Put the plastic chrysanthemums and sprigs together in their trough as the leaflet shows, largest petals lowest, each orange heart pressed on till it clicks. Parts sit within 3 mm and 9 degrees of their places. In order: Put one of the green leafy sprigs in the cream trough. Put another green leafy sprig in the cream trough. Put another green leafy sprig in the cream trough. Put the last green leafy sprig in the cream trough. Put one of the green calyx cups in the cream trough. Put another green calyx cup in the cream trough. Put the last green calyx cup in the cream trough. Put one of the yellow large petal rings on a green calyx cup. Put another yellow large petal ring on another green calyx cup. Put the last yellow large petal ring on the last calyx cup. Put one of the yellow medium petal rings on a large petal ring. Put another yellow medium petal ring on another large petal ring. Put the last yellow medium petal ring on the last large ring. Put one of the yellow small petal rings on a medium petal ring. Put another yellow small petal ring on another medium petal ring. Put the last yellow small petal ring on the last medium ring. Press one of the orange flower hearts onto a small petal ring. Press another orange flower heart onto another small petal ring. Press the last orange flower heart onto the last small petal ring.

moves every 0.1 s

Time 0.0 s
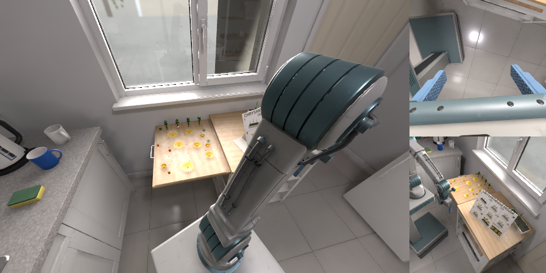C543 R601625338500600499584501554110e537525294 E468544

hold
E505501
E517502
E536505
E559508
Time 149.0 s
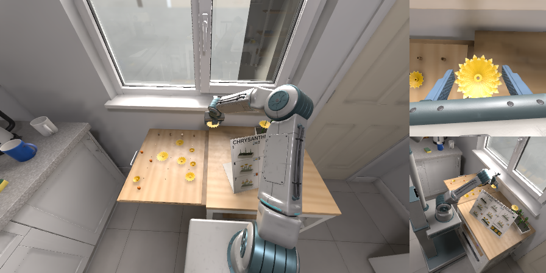C545 R518653433496586551600500507080e561560340 E503546

R566483499500503500500e538490480
R566484499500503500500e537492479
R566484499500503500500e536496479
R566485500500503500500e535498479
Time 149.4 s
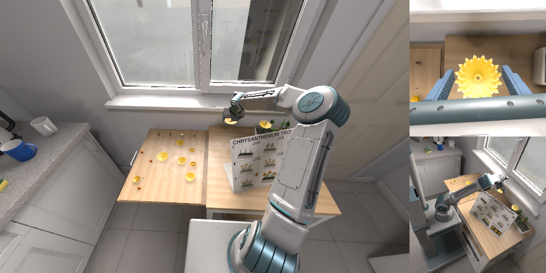C545 R546647433498586551600500503080e577557331 E503546

R566485499501503500500e534501480
R566485499501503500500e533503480
R566486499500503500500e532506481
R566487499500503500500e530508483
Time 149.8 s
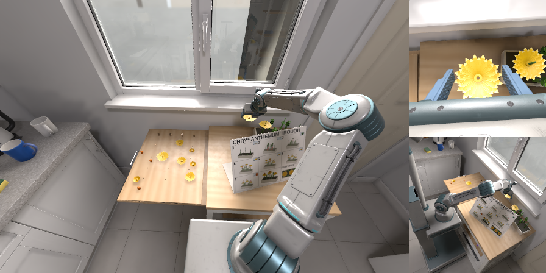C545 R574641433500586551600501499080e591558323 E503546

R567488499e529510483
R567488499501502499500e528513485
R567489499501503499500e526515487
R567490499501503500500e524517489
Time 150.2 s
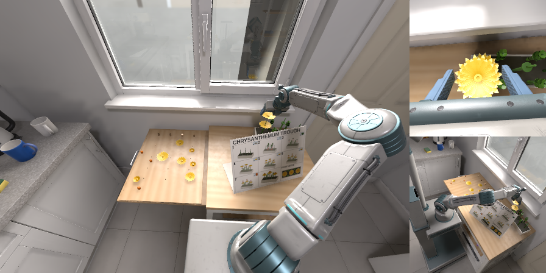C545 R599636432502585552600500496080e603564316 E503546

R567491499501503500500e522519491
R567494498501503500500e520521494
R567498498502503499500e519524496
R567501498502503499500
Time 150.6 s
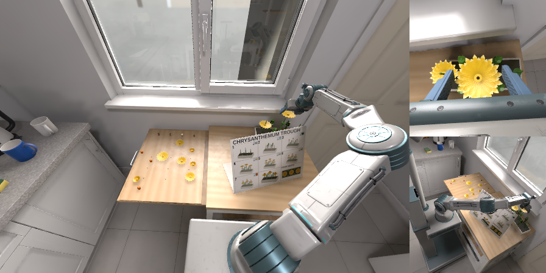C545 R630634432505584553600500491080e612572314 E503546

R565507498502503500500
R560514499503503500500
R545524499
R529529500501502499500
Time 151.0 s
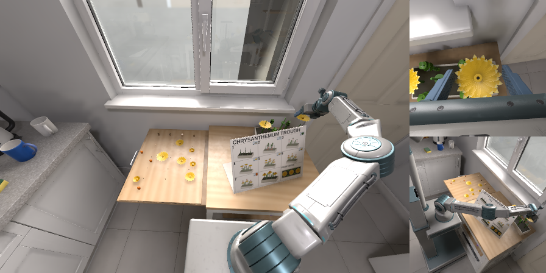C545 R652641431506583555599501488080e617585316 E503546

R513527500
R504521501
R500511500
hold
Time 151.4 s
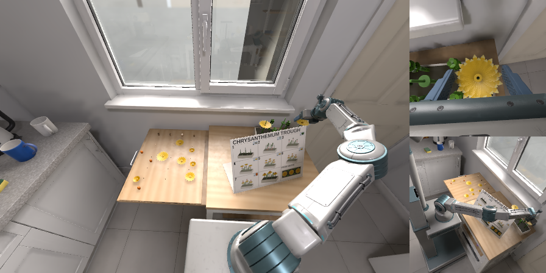C545 R655649431507583556599500487080e618590317 E503546

hold
R500500499
hold
R500502500
R499504501
R499506501
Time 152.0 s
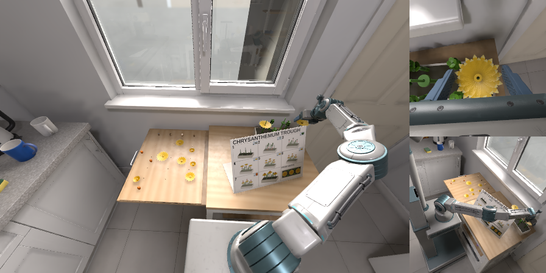C545 R655650431507583556599500487080e618590317 E503546

R499505502
R500504502
R500503502
hold
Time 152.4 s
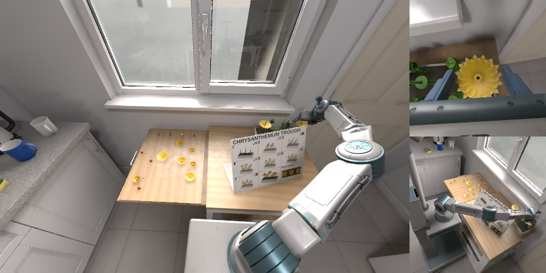C545 R655651432507583555599500487080e618592317 E503546

R500501501
R500502501
R500504501
R500505501e502505498
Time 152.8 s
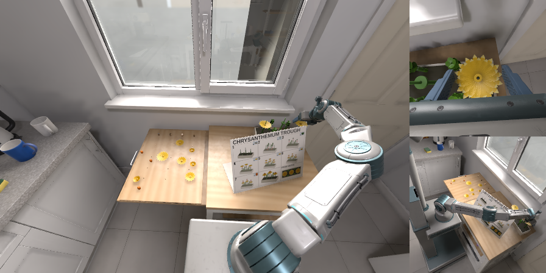C545 R655652432507583555599500487080e618592318 E503546

R500506501
R500507500
R500507500
R500507500
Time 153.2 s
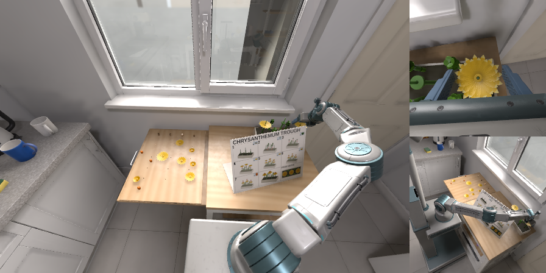C545 R655655432507583555599500487080e619594317 E503546

R500506500
R500506500
R500506500
R500506500
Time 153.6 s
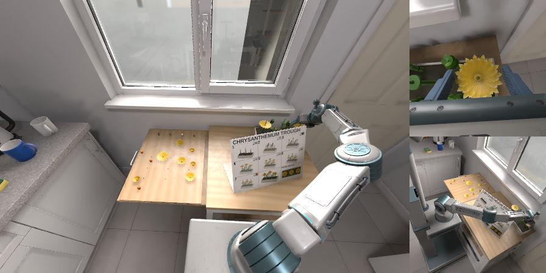C545 R654657432507583556599500487080e619595318 E503546

R500506500
R500505500
R500505500501500500510
R500504500
